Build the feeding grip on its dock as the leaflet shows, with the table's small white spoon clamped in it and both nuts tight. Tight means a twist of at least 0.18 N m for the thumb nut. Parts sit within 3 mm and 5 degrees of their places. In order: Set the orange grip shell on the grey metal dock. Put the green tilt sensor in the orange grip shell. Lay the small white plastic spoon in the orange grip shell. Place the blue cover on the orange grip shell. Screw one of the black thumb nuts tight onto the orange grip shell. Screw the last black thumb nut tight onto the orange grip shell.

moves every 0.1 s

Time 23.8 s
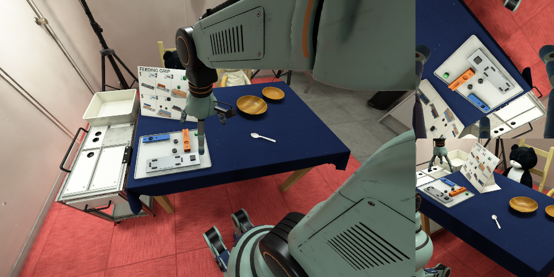C551 R495594333501600500412501453142t500418647i571541647m429541647e541509262

hold
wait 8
R499501501t500501500i499500500m501500500
R495508508500502500500t500512500i490494500m510494500
R491517516500503500500
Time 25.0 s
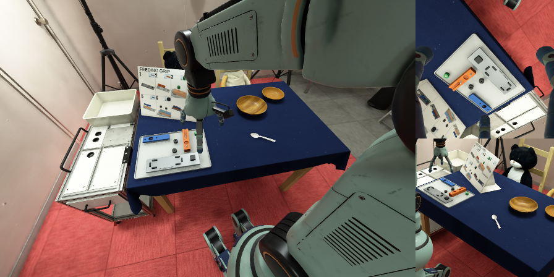C551 R494596336501600500411501454134t500425647i565538647m435538647e540509264

R486526524500505500500t500511499i491495499m509495499
R483532530500506500500t500507499i491495499m509495499
R481534532500506500500t500506500i490495500m510495500
R481535532501507501500t500505500i490494500m510494500
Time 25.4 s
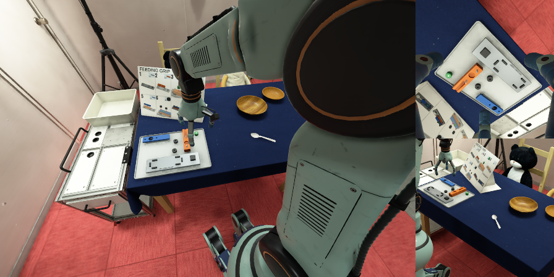C551 R486610348501600499407501462110t500435647i553531647m447531647e530513279

R481535532501507501500t500506500i489494500m511494500
R481535533501507500500t500507500i490494500m510494500
R481536534501507500500t500508500i490494500m510494500
R481536533501507501500t500508500i490494500m510494500
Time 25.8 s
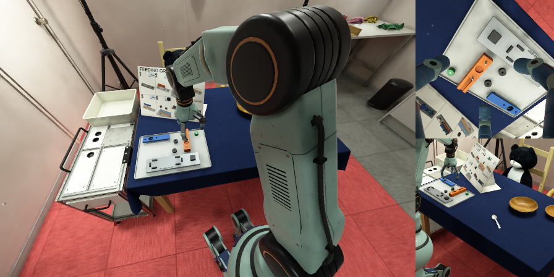C551 R478626363501600499404501472086t500444647i542524647m458524647e520523295

R481535533501507501500t500508500i496497500m504497500
R481535533501507501500t500509500i496497500m504497500
R481535532501507501500t500510500i497498500m503498500
R482534530501506501500t500503500i494497499m506497499
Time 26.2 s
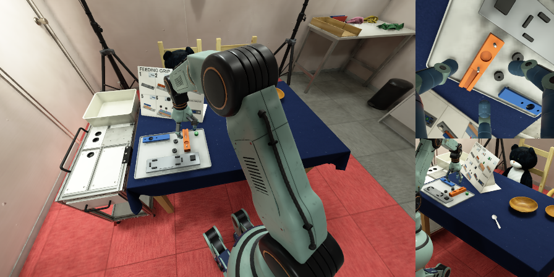C551 R470641377500600499402500482070t500455647i536521647m464521647e511537310

R487529521501504501500t500511499i483490496m517490496
R494523510t500503500i497498500m503498500
R498512503501501500500t500513498i490494498m510494498
R499504501t500499501i509505502m491505502
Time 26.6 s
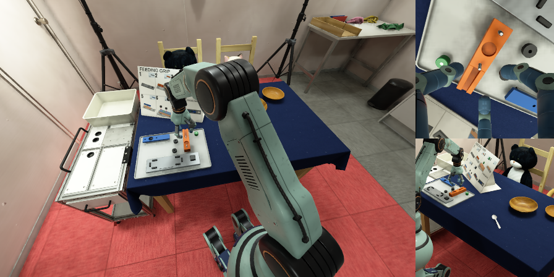C551 R468649381500600500401500485049t500464646i527515645m473515645e507545316

hold
R500500500t500495501
hold
hold
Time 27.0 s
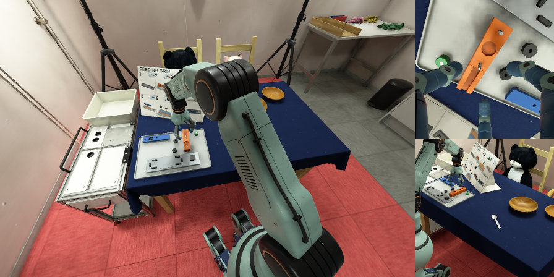C551 R468649382500600500401500485065t500459647i535520647m465520647e507545316

R500507499
R500516499
R500520499
R500520499
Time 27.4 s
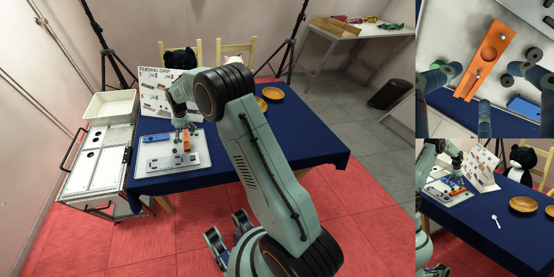C551 R468656381500600500401500485066t500459647i535520647m465520647e507547317

R500518500500500501500
R500516500
R500515500
R500514500
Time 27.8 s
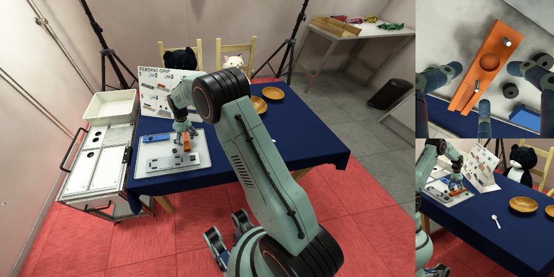C551 R468663381500600500401500485066t500459647i535520647m465520647e505551319

R501510500
R503505500
hold
hold
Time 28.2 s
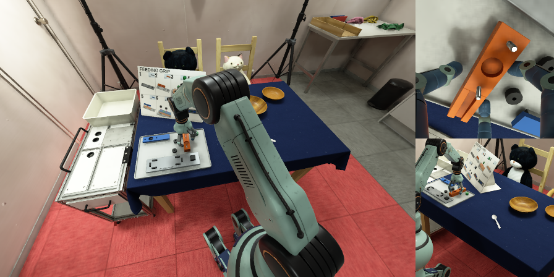C551 R468665381499600500401499485066t500459647i535520647m465520647e505552320

hold
Rt500514500i489494500m511494500
hold
Ri489494500m511494500
Rt500506500i493496500m507496500
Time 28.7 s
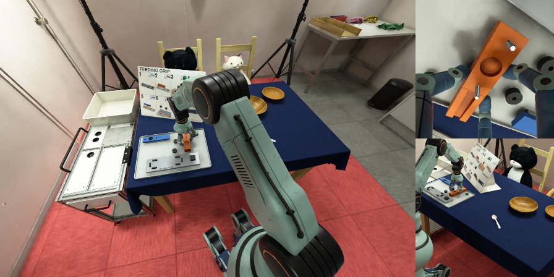C551 R468665381499600500401500485046t500469647i527516647m473516647e505552320

Rt500509499i491494499m509493499
Rt500513497i489491497m511491497
R500501500t500515495i489489496m511489496
Rt500518493i491487495m510488495
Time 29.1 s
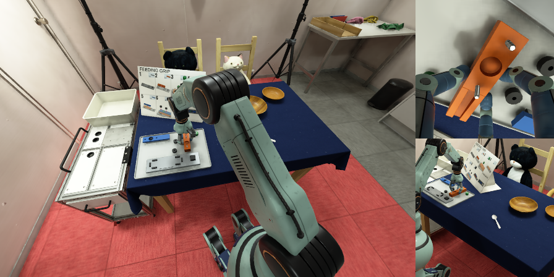C551 R468665381500600500401500485039t500470648i521515647m479515648e505552320

Rt500520490i494486494m507487494
Rt500521490i497486495m504486495
hold
hold
R500493500
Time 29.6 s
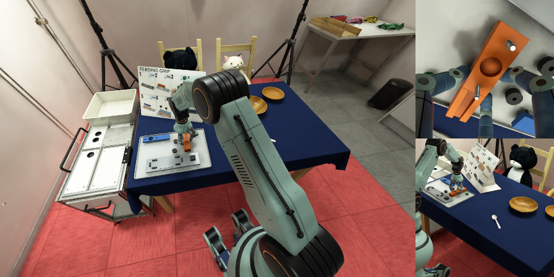C551 R468665381500600500401500485039t500471647i522515646m479515647e505552320

R500487500500501500500
R498484496500505500500
R494483491499512500500
R487485480499526500500
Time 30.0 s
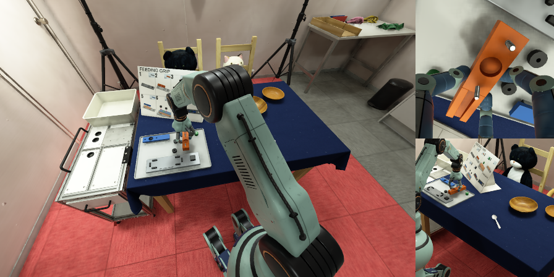C551 R467659379499600500400499494039t500471647i522515646m479515647e506548317

R481488470499538500500
R479489465500544499500
R478490464499546499500
R478491464499546500500
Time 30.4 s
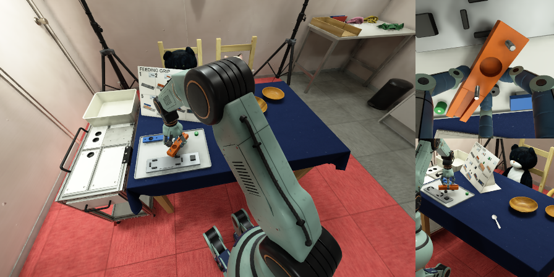C551 R458654365500600500416500554039t500471647i522515646m479515647e503541309

R478493464499546500500
R478496464499546500500
R480501466499543500500
R487509478499531501500
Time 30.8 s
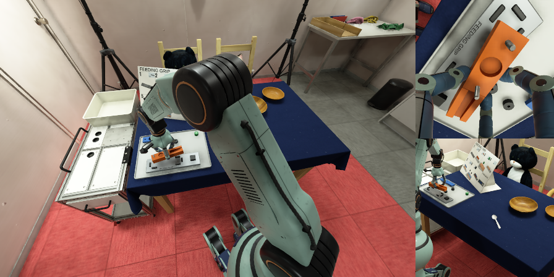C551 R448653350500600500469500595039t500471647i522515646m479515647e500538302

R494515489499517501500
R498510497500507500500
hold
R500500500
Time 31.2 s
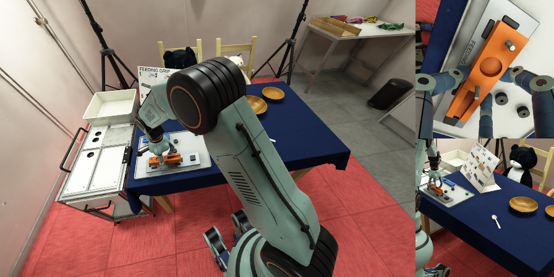C551 R447657347500600500485500599039t500471647i522515646m479515647e498539302

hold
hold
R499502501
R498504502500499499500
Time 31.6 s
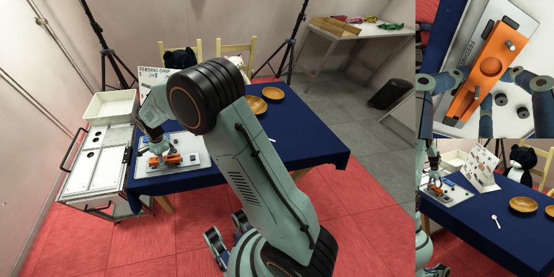C551 R446658347500600500484500599039t500471647i522515646m479515647e498539303

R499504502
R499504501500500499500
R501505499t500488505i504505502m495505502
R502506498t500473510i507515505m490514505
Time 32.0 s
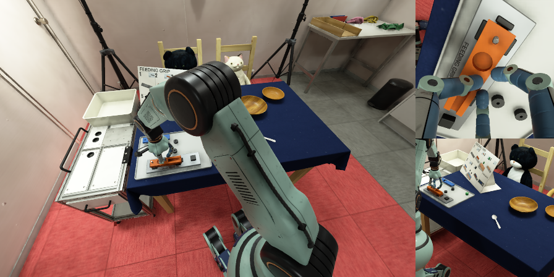C551 R446659348501600500484500599025t500484642i521509645m480510645e496541303

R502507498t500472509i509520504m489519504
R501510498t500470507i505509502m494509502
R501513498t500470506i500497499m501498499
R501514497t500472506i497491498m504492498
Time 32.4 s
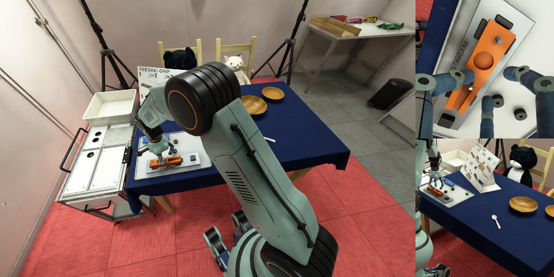C551 R445659348500600500484500599044t500476643i526519648m473520648e496541304

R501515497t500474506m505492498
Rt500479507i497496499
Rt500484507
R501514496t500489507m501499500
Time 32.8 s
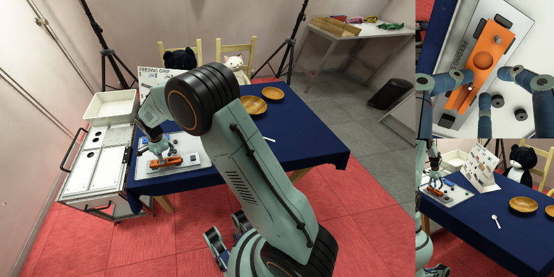C551 R445659348501600499484501599036t500477643i523514646m477514646e496542304

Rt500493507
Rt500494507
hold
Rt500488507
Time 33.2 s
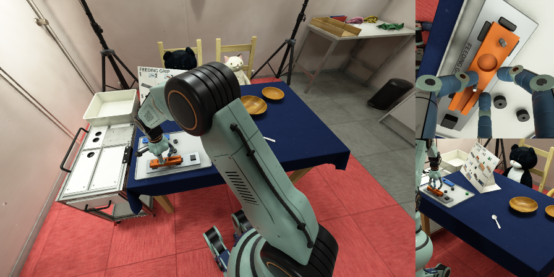C551 R445659348501600498484502599031t500483643i523514646m477514647e496542304

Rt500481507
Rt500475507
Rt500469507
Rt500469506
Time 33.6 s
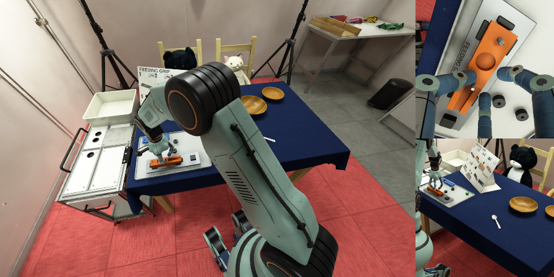C551 R445658348501600499484501599034t500479644i523514646m477513647e496542304

Rt500469506
Rt500469506
Rt500472506
Rt500475506
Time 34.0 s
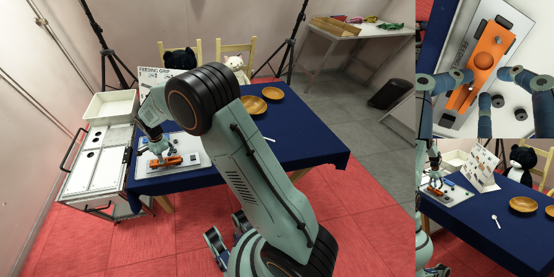C551 R445659348501600499484501599036t500475643i523514646m477513647e496542304

Rt500478507
Rt500484507
Rt500488507
Rt500490507
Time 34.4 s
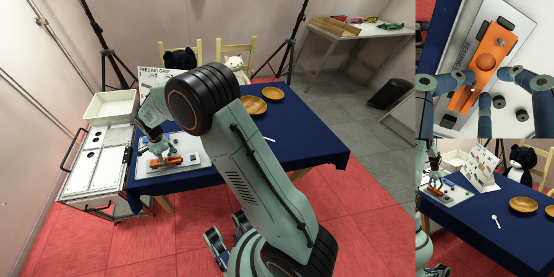C551 R445659348501600499484502599034t500479643i523514646m477513647e496542304

Rt500491507
Rt500489507
Rt500486507
Rt500482507
Rt500478507
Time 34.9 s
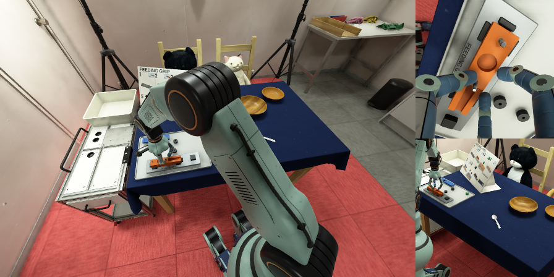C551 R445658348501600499484502599033t500480644i523514646m477513647e496541304

Rt500474507
Rt500472506
Rt500471506
Rt500471506
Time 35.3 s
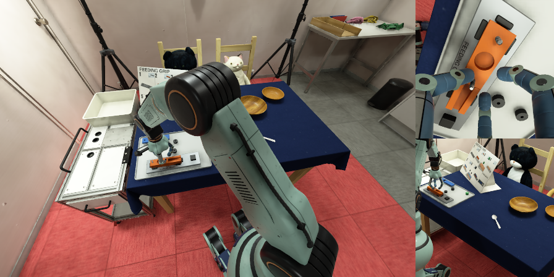C551 R445658348501600499484501599036t500476644i523514646m477513647e496542304

Rt500474506
Rt500477506
Rt500480506
Rt500483506
Rt500486506
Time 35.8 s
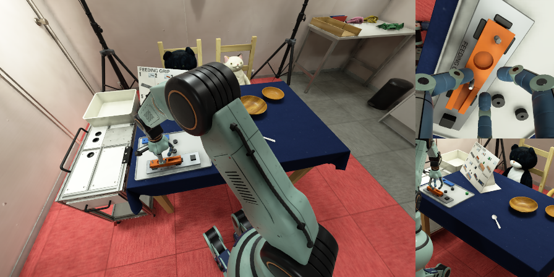C551 R445658348501600499484502599036t500475644i523514646m477513647e496542304

Rt500488507
Rt500490507
Rt500490507
Rt500487506
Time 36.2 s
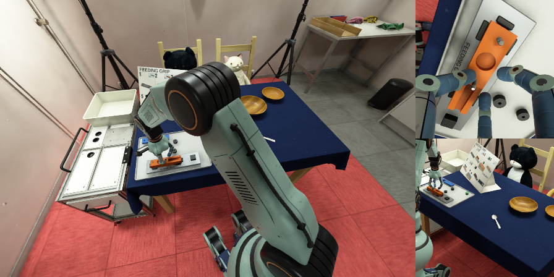C551 R445658348501600498484502599033t500479645i523514646m477513647e496542304

Rt500483506
R500513500t500479506
R500508500t500476505
R501501499t500475504
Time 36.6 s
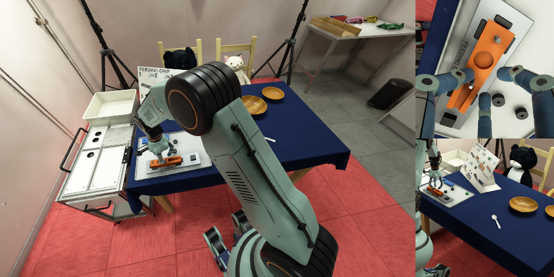C551 R446658348501600499484502599038t500472647i523514646m477513647e496541303

R501494498t500476503
R500487499t500496500
R500481500t500513498
R500485500t500517498
